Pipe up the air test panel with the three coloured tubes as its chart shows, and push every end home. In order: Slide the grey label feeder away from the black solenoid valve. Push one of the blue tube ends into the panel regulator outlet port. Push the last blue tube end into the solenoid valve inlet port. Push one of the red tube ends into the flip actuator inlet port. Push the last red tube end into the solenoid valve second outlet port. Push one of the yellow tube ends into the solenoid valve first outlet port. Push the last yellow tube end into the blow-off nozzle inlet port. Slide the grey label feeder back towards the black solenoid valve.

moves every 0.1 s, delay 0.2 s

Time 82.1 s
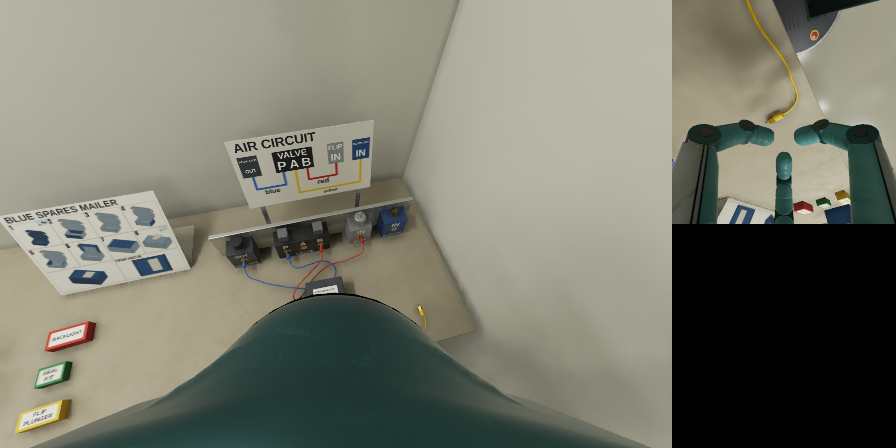C558 R450698266474596497430479431026t500479636i518511637m482511636e518646244

R489530500507497489500
R488536500507497487500
R490534500506498489500
R494527500504499492500
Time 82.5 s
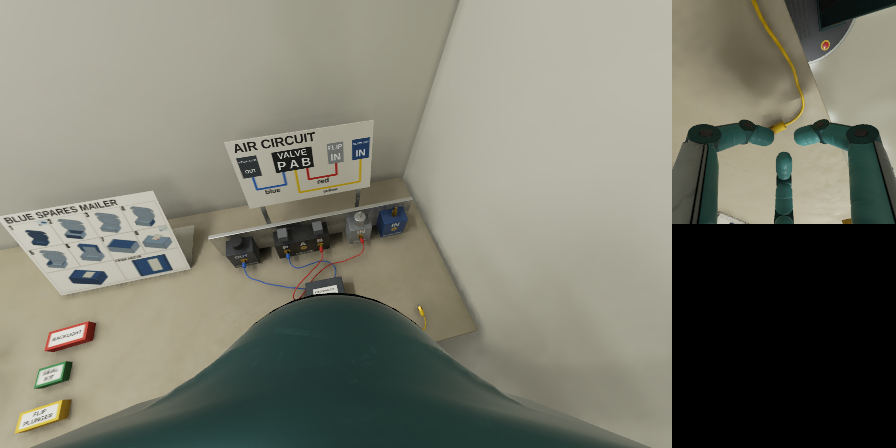C558 R447710266488599506431496428026t500479636i518511637m482511636e507647246

R498518500503500495500
R500511500
R501507501
hold
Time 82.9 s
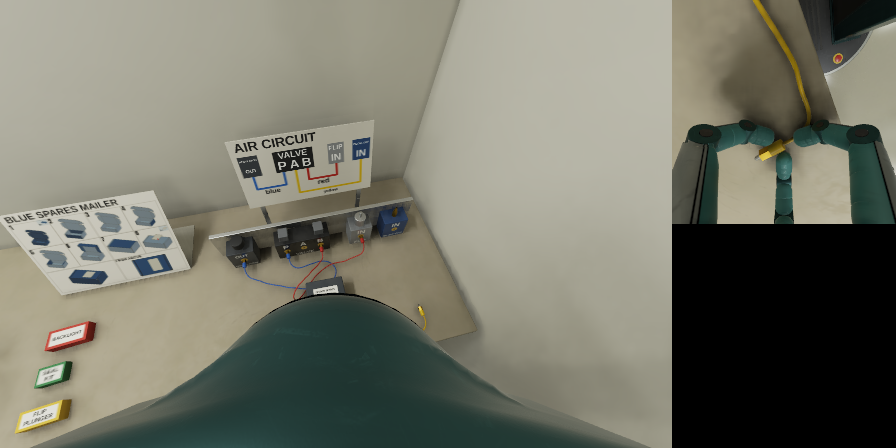C558 R445719266497599510432505427025t500479636i517510633m482511636e499647247

R500505502i502501505
Ri502501506
Rt500503500i504503505m502499500
Rt500505500i504502504m504498500
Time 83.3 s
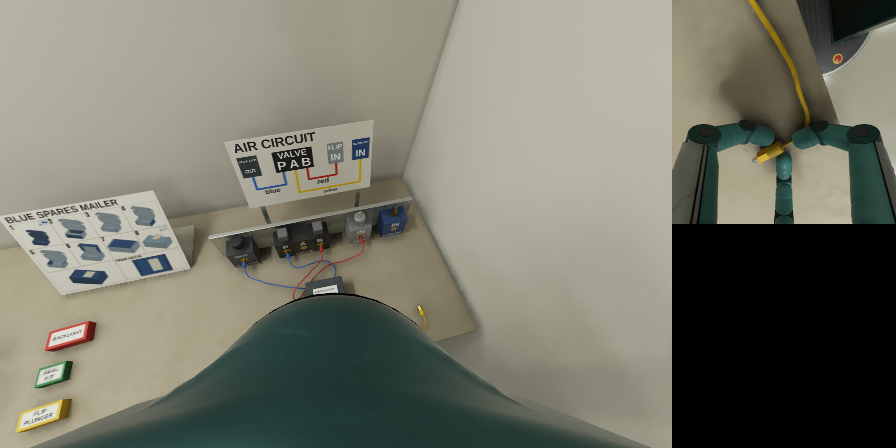C558 R445719266497599510432505427025t500479636i517510633m482511636e499647247

hold
Rt500504500m504498500
Rt500504500m504498500
Ri504502504m504498500
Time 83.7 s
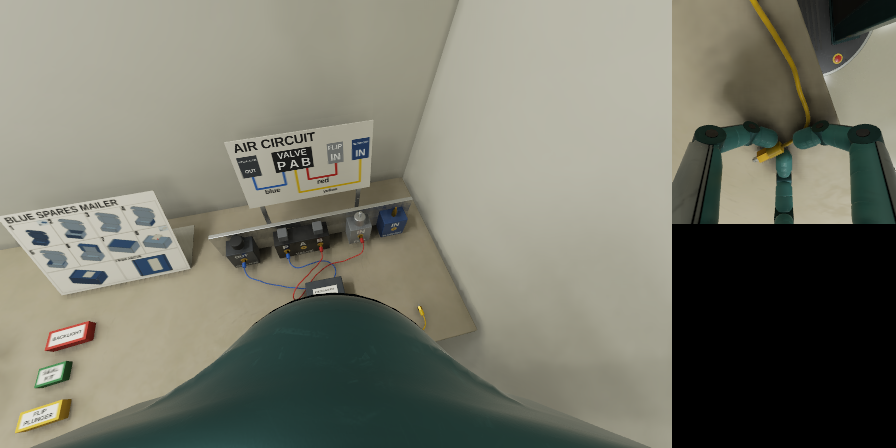C558 R445719266497599510432505427019t500484636i517510632m485509636e499647247

Rt500499500i503502504m501499499
Rt500502498i499500502m504498497
Rt500504497i497498501m507496495
Ri496498501
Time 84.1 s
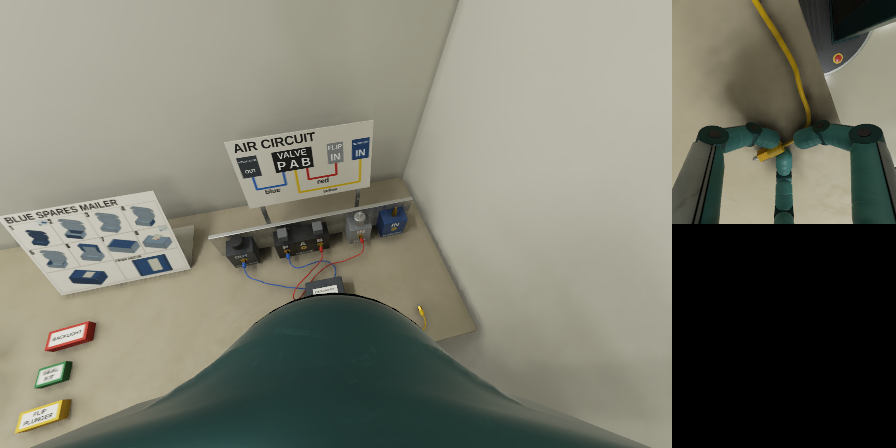C558 R445719266497599510432505427018t500485636i518510632m487508636e499647247

hold
hold
R500496501500500501500
R502488500500499502500
R507479501500498504500
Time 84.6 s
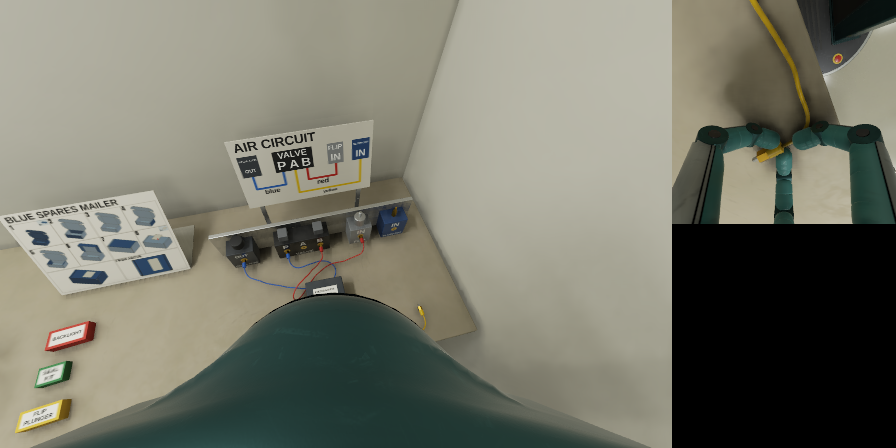C558 R445719266497599510432505427016t500486635i517510632m487507636e500647247

R514472504500497505500
R521469506500497506500
R525468508500497506500
R526468509500497505500
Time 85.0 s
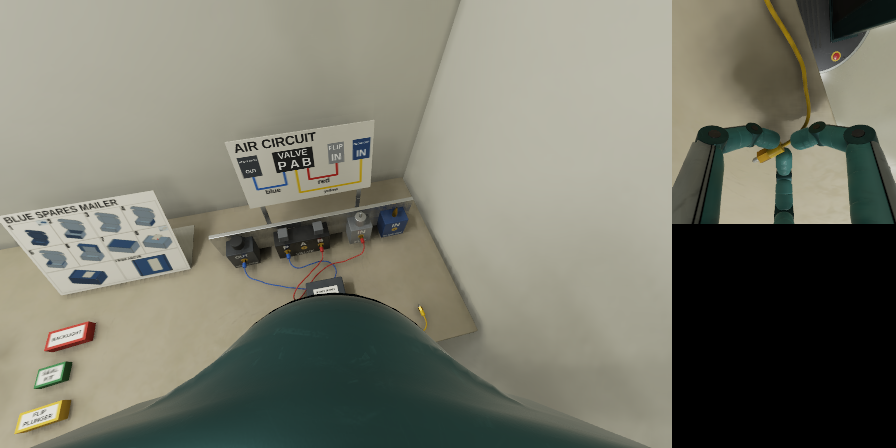C558 R449709267490599509434500425014t500486636i515508633m488507635e512647246

R525468510500497503500
R526471511
R528476511499500498500
R532484512498502494500
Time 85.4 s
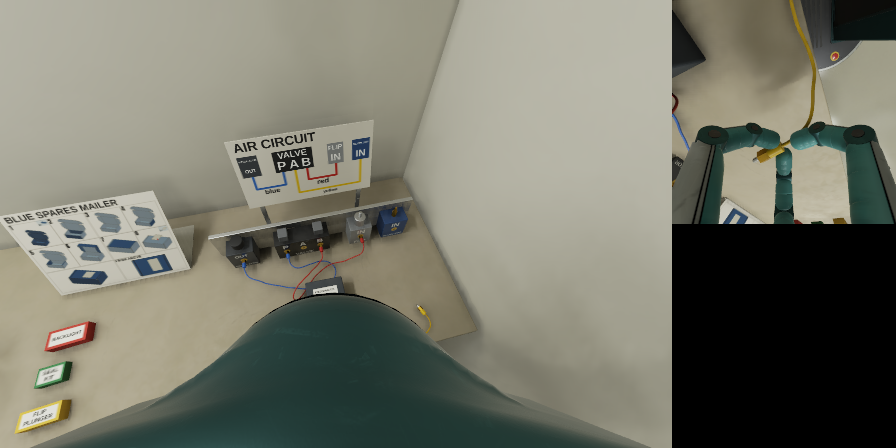C558 R460695271484598508438496422014t500486636i515508633m488507635e525644243

R535491514496504490500
R536496516493505488500
R535499517490507488500t500505498i498499500m507496496
R533499519488508490500
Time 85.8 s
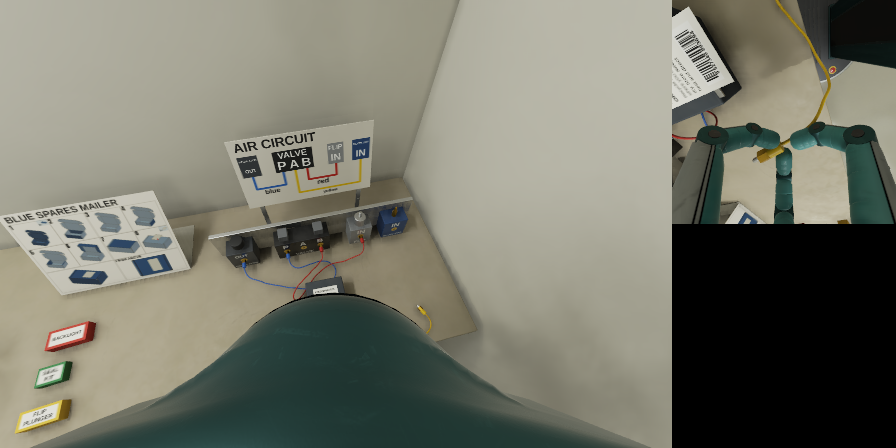C558 R475689277494600503434498425014t500486636i514508633m488507635e525643234

R533499521487508492500
R537499520487507496500
R540499518488505500500
R542499516493502504500
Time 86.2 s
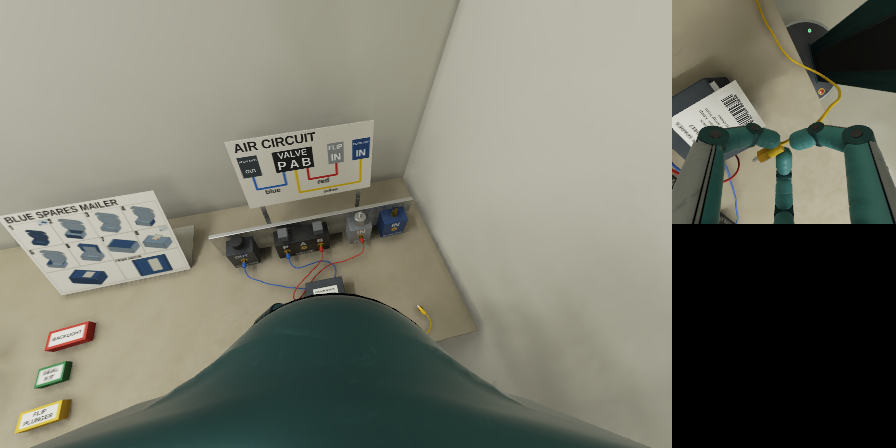C558 R490688284506599484426494433013t500486636i513508633m488507636e511645230

R542499514498501506500
R542500513502500506500
R541501513506499505500
R540501513510499503500t500506497m508496496
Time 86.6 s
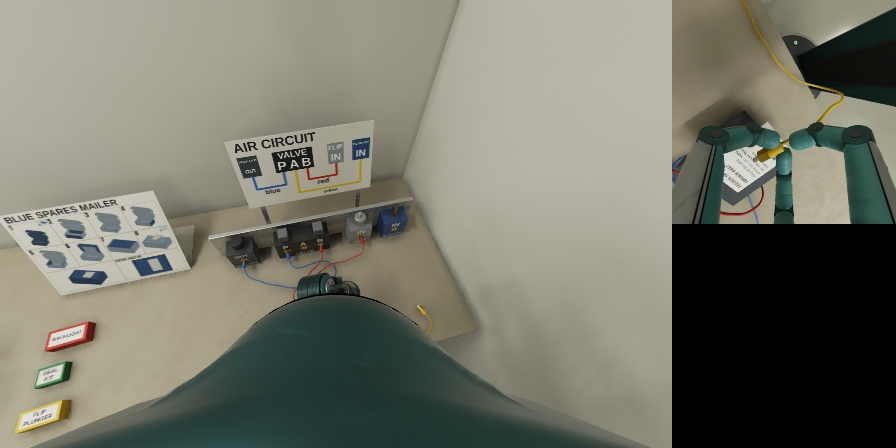C558 R508688291498597475424482437012t500486636i513508633m488507636e501646231

R538500513512499500500
R531500515513499499500
R522501519513498498500i498499500m508495495
R511501526513497499500
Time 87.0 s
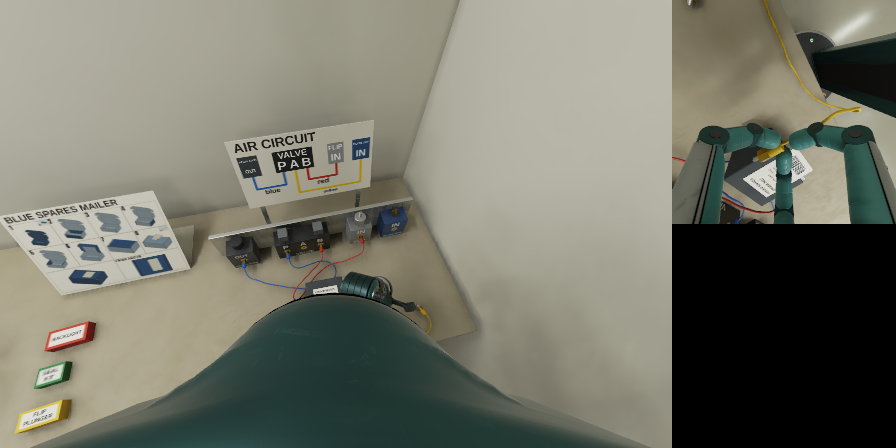C558 R526688298494599490426489434012t500486637i513507633m488507637e495646232

R502501532513496500500
R495501536511497500500
R491501539509497501500
R490500541507498501500
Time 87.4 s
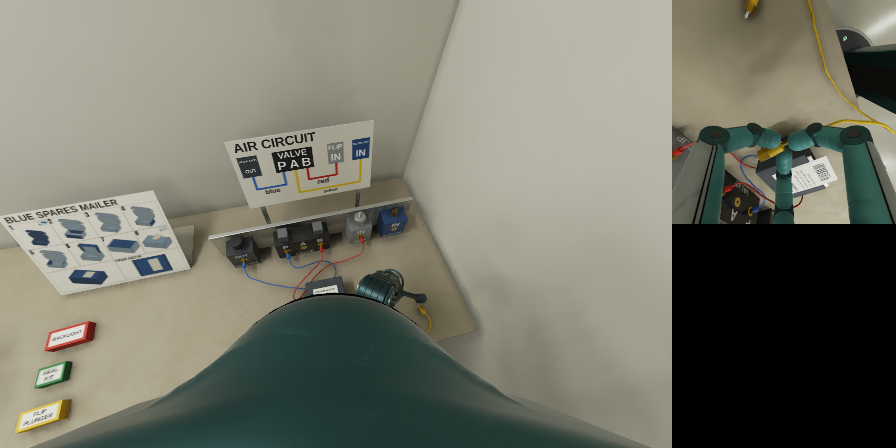C558 R529688309494600506429500430011t500486637i512507633m488507637e495646235

R491500541505500500500
R490500540503501499500
R489499539502501499500
R484498534501502499500
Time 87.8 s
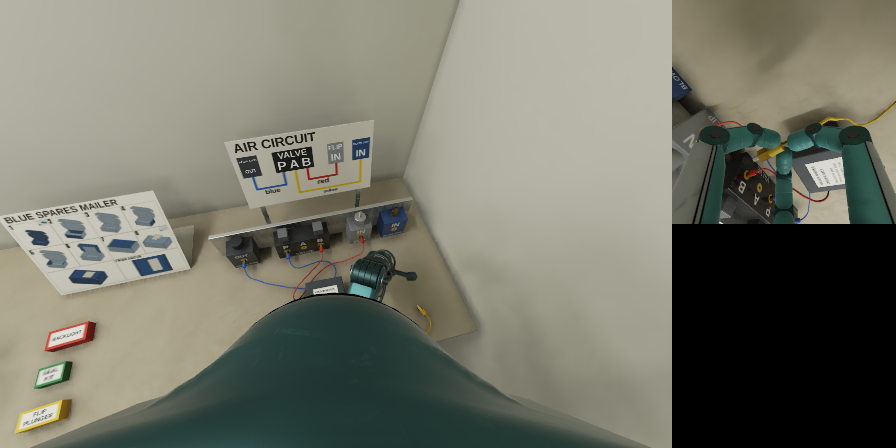C558 R524689327494599515430506429011t500486637i511507633m488507637e500647245

R479498528500502499500
R472499519499502499500
R465500511499501499500
R461501505499501500500
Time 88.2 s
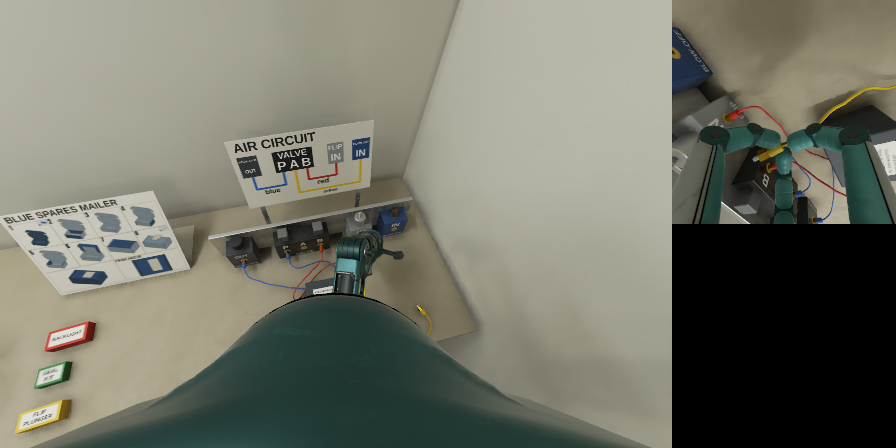C558 R516688341496599515429508430011t500486637i511507633m488507637e501647256

R459501503
R458500502
R458500501
R459504502501500501500
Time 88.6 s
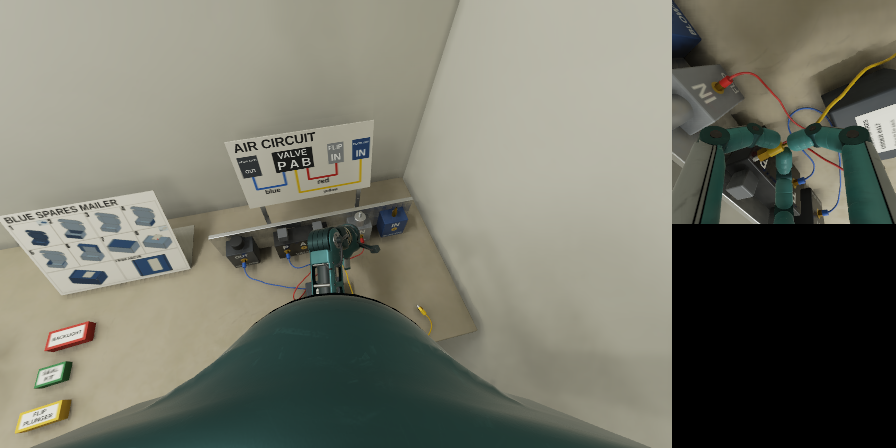C558 R499689343497599514428507431011t500486637i511507633m488507637e498646259

R461508502502500501500
R465516501
R471523501
R479529501
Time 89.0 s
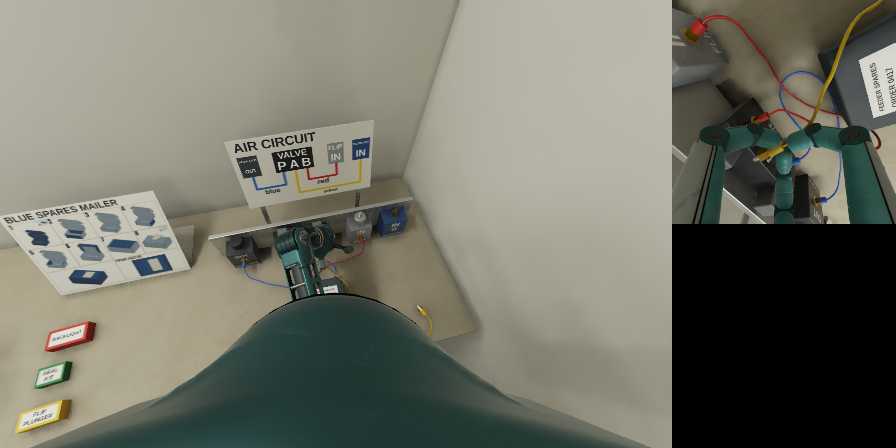C558 R482691344496599516427508432011t500486637i511507633m488507637e494646262

R487531501
R494530502
R498526501
R500517500
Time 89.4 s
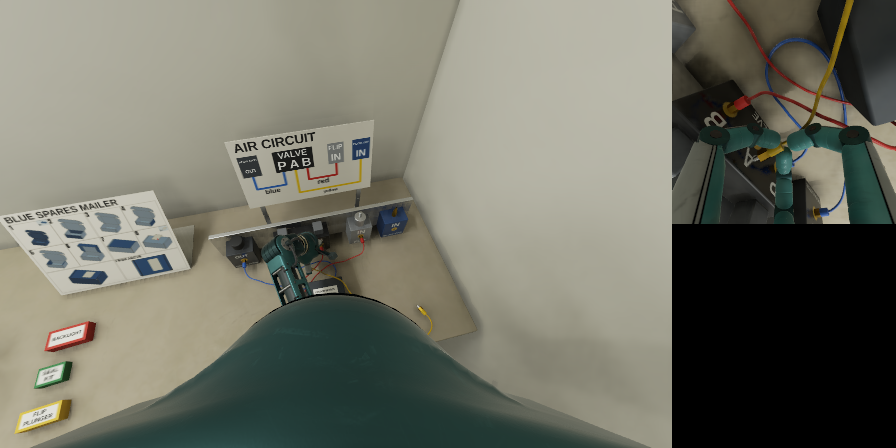C558 R474704344496599516428508432011t500486637i511507633m488507637e492645264

R500509500
R500503500500500500500
hold
hold
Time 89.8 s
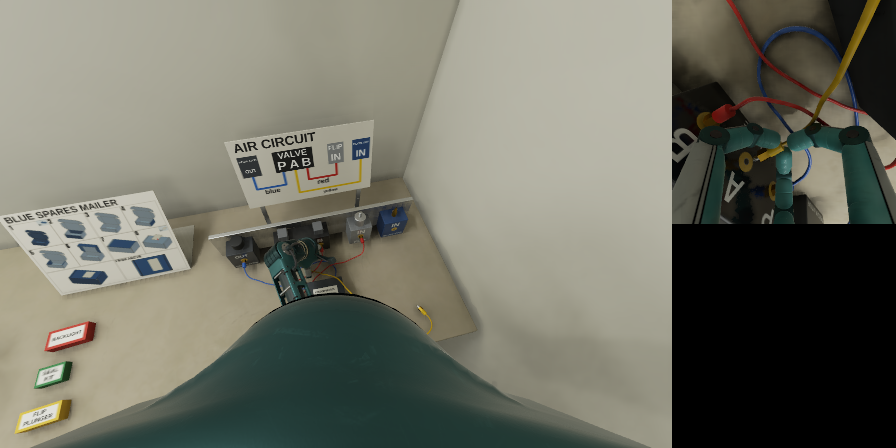C558 R473711344496599516428508432011t500486637i511507633m488507637e492645265

hold
R500500503
R499500506
R498500507
R498500507
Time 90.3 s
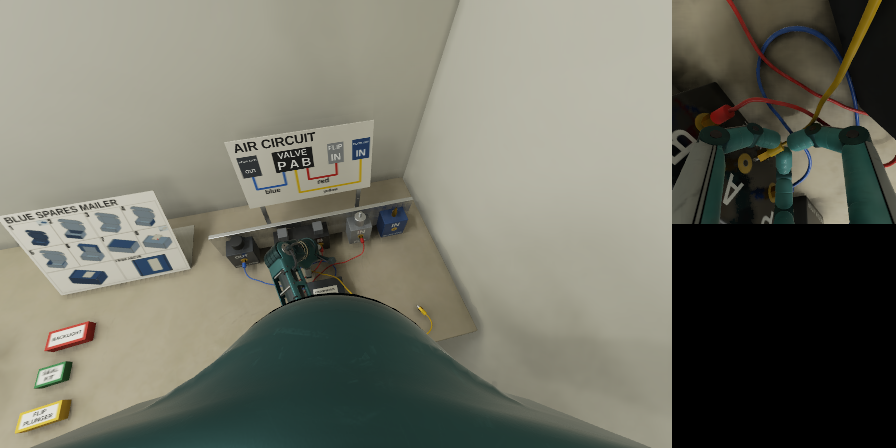C558 R473710345496599515428508431011t500486637i511507633m488507637e491645266

R499500505501500500500
R499499504503500501500
R499497503506500502500
R499496502509500502500
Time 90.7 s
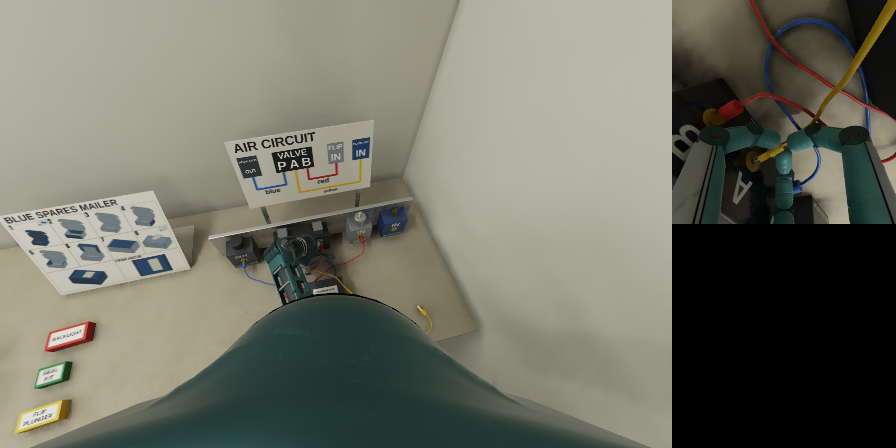C558 R473711347496599516428508432011t500486637i511507633m488507637e491644267

R499495503511500503500
R499495503512500503500t500507496m509495494
R499495504512500503500
R498495505511500503500
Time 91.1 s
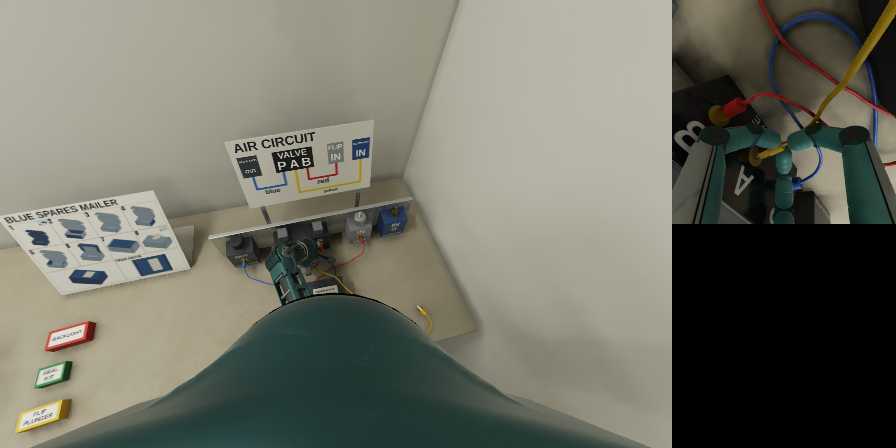C558 R473709348492595531427516433011t500487637i512507633m488507637e493646260

R497495507508500502500
R497495509506500501500
R497495511504500501500
R496495512
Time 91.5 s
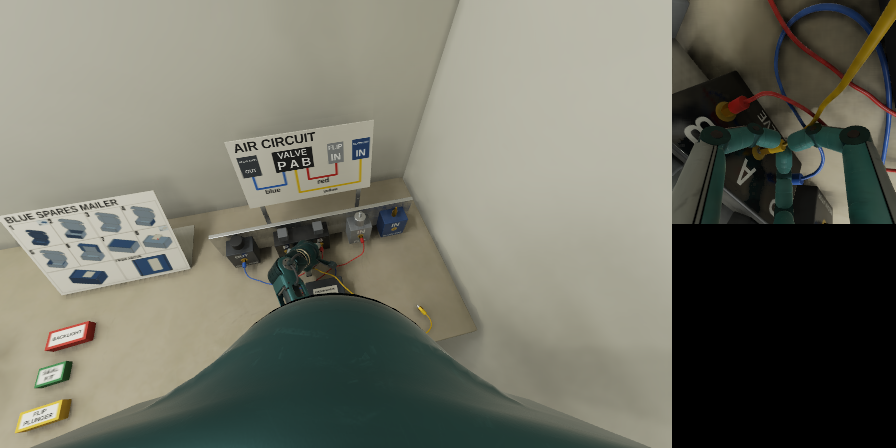C558 R472709349490591540427521435011t500487637i512507632m488507638e495647257

R496494513
R496495511
R497494510
R497493510
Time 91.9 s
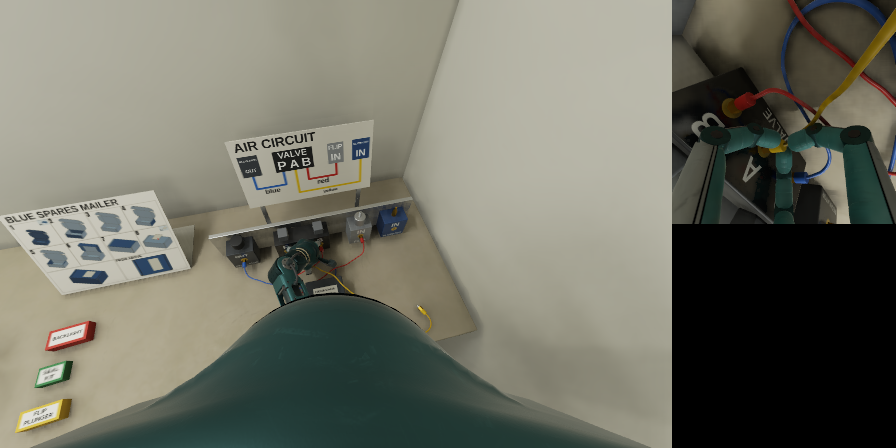C558 R472708351490591541427521436011t500487637i512507632m488507638e494647258

R496492510
R497493509
R498495503
R499498498
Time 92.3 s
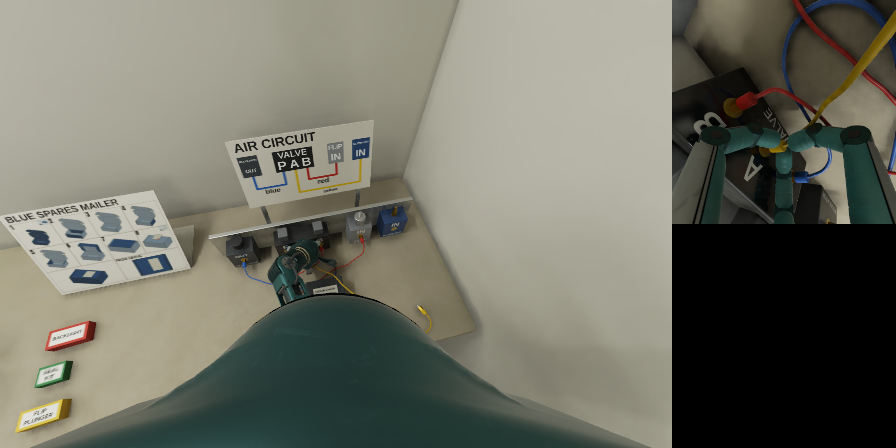C558 R472708351490591541427521435011t500487638i512507632m488507638e495647258

R499500497
hold
Rt500507495m509495493
Rt500508495i499499501m510494493
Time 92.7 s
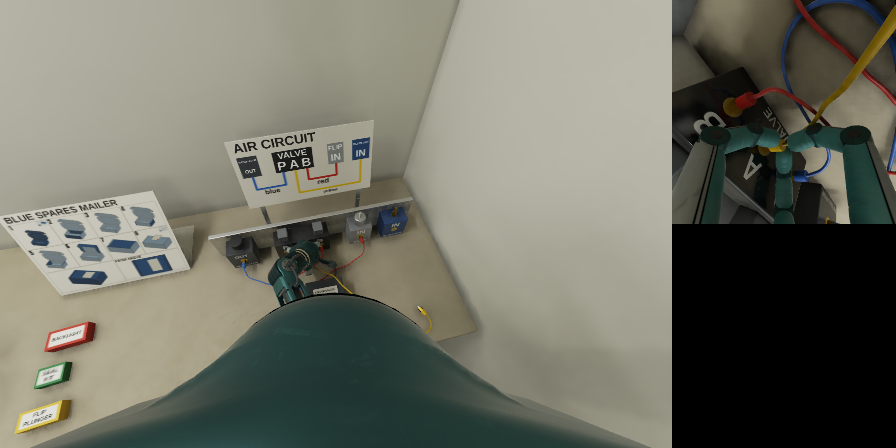C558 R472708349489590542426522436012t500486638i512507632m487507639e495647256

hold
R500499498t500504495i501500501m507496494
R500497498t500498498i504502503m500500497
R501492496t500493499i507504504m495503498
R501486493499500500500t500493500m494503498
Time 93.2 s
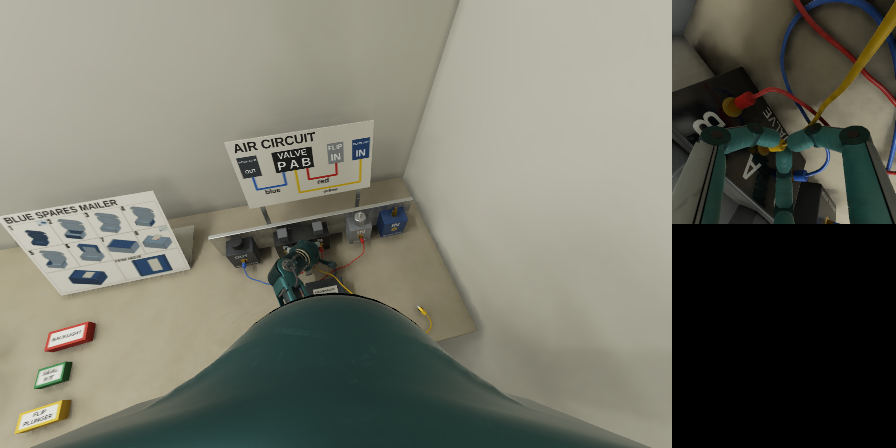C558 R472708349489590542426522436012t500486638i511507632m487507639e495647256

R503478488497501500500t500495500i506503503
R507470485496503499500t500498499i502501501
R514464483495507500500
R523463481494511502500
